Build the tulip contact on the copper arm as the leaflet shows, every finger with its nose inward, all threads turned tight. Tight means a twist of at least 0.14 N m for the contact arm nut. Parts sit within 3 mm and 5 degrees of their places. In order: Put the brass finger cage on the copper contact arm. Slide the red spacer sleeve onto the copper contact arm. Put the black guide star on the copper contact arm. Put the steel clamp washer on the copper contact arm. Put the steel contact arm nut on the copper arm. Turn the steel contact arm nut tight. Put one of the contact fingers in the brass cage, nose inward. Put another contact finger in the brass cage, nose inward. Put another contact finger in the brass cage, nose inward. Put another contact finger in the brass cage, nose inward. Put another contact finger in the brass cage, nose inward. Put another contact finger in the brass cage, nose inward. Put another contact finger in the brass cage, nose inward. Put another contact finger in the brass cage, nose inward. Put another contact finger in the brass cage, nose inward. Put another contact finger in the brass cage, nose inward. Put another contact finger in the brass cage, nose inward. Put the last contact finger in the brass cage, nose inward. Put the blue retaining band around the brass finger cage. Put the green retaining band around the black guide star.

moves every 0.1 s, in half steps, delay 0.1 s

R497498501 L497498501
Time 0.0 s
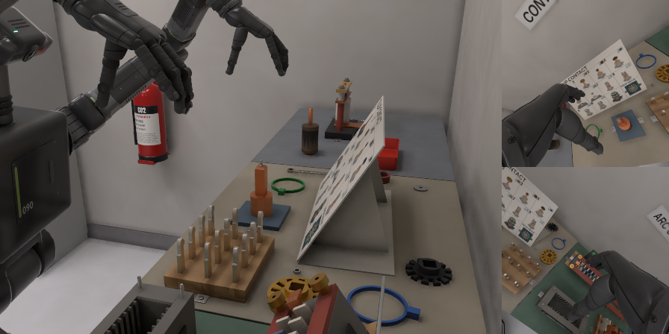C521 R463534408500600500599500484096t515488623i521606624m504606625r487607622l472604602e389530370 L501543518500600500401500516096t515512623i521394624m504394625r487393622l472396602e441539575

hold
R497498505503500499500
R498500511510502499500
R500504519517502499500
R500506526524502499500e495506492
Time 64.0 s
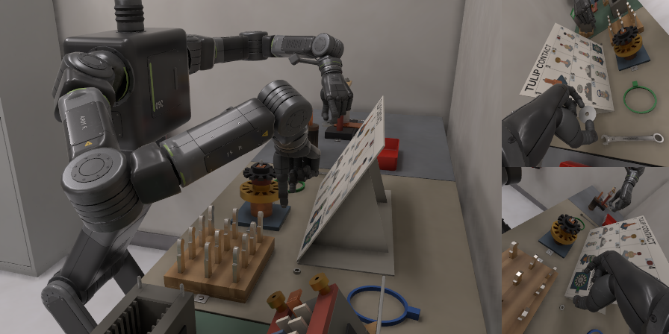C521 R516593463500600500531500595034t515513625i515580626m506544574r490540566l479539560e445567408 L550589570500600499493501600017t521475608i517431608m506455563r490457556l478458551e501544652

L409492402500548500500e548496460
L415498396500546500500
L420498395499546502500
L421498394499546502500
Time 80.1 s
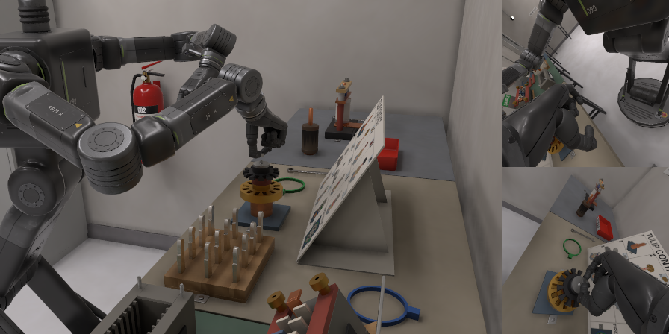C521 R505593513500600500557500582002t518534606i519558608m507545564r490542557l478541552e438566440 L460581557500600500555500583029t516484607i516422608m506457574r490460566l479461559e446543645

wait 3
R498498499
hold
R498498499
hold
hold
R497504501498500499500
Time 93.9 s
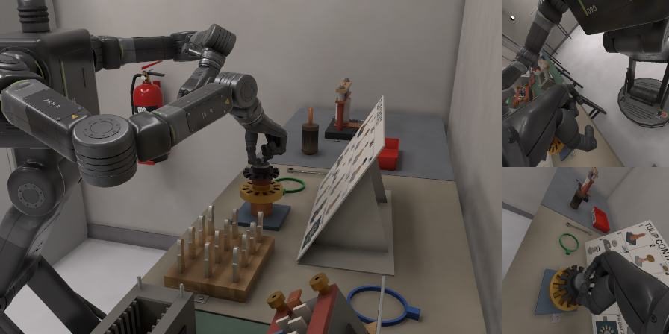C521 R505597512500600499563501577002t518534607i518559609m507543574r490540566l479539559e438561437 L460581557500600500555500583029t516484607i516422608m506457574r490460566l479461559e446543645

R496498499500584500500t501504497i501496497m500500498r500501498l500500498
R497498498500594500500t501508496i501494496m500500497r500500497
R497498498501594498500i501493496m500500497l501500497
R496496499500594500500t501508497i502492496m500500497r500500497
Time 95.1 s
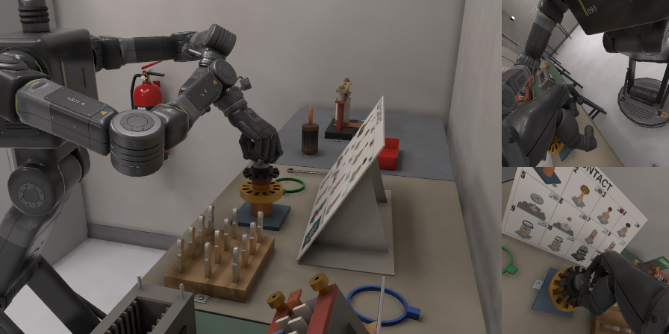C521 R504597512500600500588500452005t517532605i518560608m507544570r491540563l479539556e447564454 L460581557500600500555500583029t516484607i516422608m506457574r490460566l479461559e446543645

R498498499500496500500t500499500
R500498500500460500500t500501500i500502500m500500502r500500501l500500501
R500498500500416500500m500500503r500500502l500500502
R499498497500394500500e462488423
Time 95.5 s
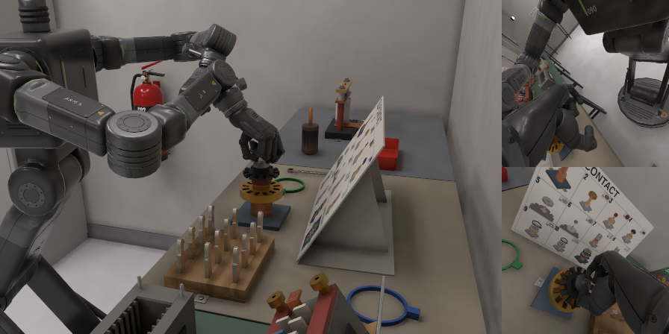C521 R504597512500600499595500470007t518531606i518562608m507543571r491540564l479539557e446564452 L460581557500600500555500583029t516484607i516422608m506457574r490460566l479461559e446543645

R499498497500388500500
R498496499503394499500l500500501
R500496500503398499500e481482466
R502498501503402499500
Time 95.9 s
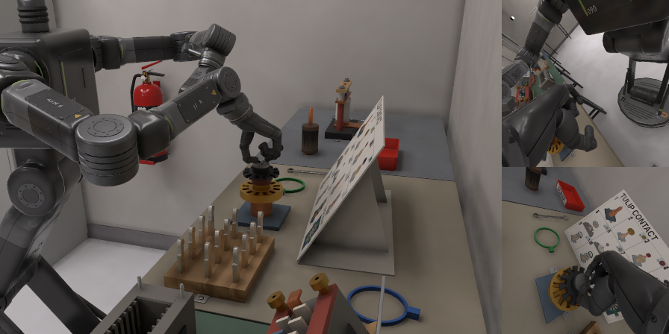C521 R504597512500600499589501546007t518532606i518563608m507544573r491540565l479539558e439562438 L460581557500600500555500583029t516484607i516422608m506457574r490460566l479461559e446543645

R501496503503406499500m499500501r499500501
R498498503503406499500l500500501
R498498503501402498500
R498498503501398498500t500503500i500497500
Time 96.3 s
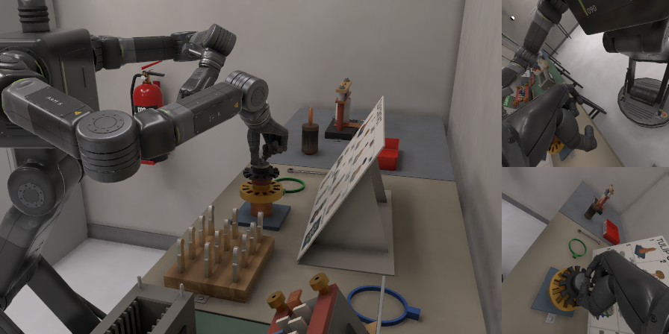C521 R505597512500600500539500592006t518532606i518563608m506543574r490540566l479539559e439560438 L460581557500600500555500583029t516484607i516422608m506457574r490460566l479461559e446543645

R498496503500394500500t500505500i500495500
R497496505500406500500i500495500
R498496503501476498500t500499500i500499499
R498498499498556499500t500501498i501497498m500500499r500501499l501501499e473502446
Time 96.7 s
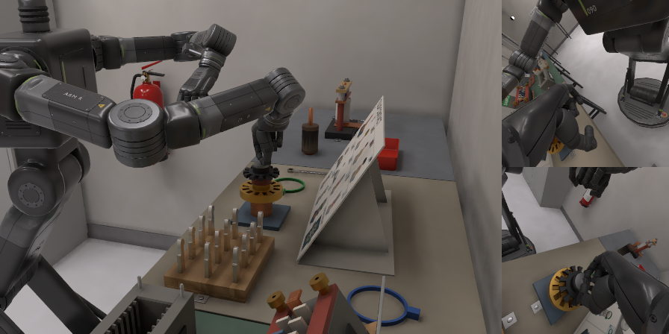C521 R505597513500600501474499596003t518534607i518559609m506543574r490540566l478539560e448559453 L460581557500600500555500583029t516484607i516422608m506457574r490460566l479461559e446543645

R496500495498596499500t500505497i501495497m500500497r500500497l501501497
R496498495500602500500t501508496i501494496
R495498497501600498500t501507497i501494497m500500497r500500497l501500497
R497498498500594500500t501508497i501492497m500500497r500500497e475500465
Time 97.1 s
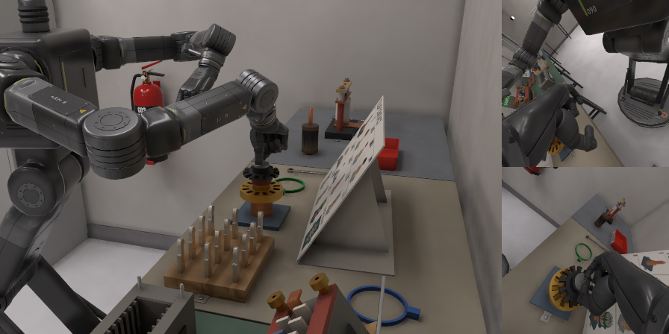C521 R505597512500600500538501592002t517534606i518559607m506543571r490540563l479540557e441559441 L460581557500600500555500583029t516484607i516422608m506457574r490460566l479461559e446543645

R496498499500592500500m500500497r500500497l500500498
R496498499498592499500m500500497r500500497l500500498
R496500499499596497500t502508496m500500497r500501497l500500498
R496500499499600497500
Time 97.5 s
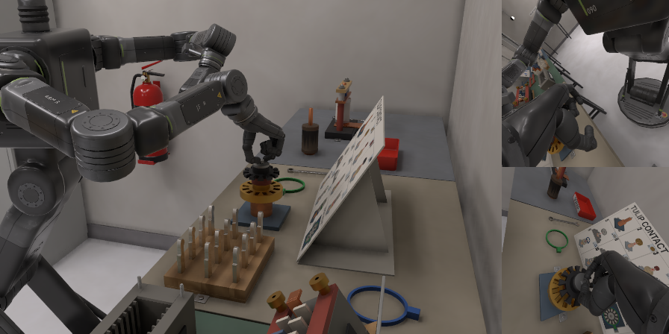C521 R505597512499600499588501548002t517534606i518558608m506544567r490540560l479540554e438559436 L460581557500600500555500583029t516484607i516422608m506457574r490460566l479461559e446543645

R496500499500606500500m501500497r500501498l500501498
R496500502500608500500
R496500502498598499500t501505498i501495498m500500499
R498500503498566499500t500501500i500499500m499500501r500500501l500499501
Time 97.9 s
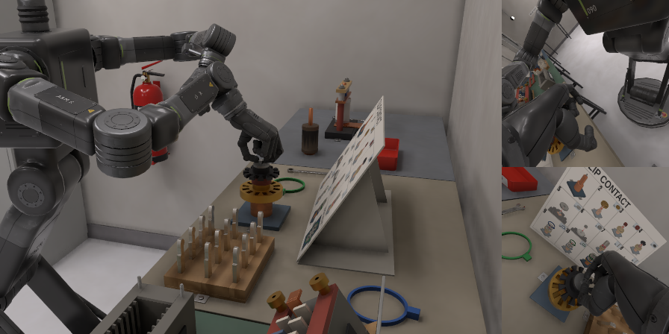C521 R504597511500600501597501475002t517534606i518558608m507544564r490541557l478541552e443561445 L460581557500600500555500583029t516484607i516422608m506457574r490460566l479461559e446543645

R499500502497536501500t500499500i500501500m499500502
R499498502497516501500t501498500i500502500
Rt501498500i500503499
R498498499i500502500
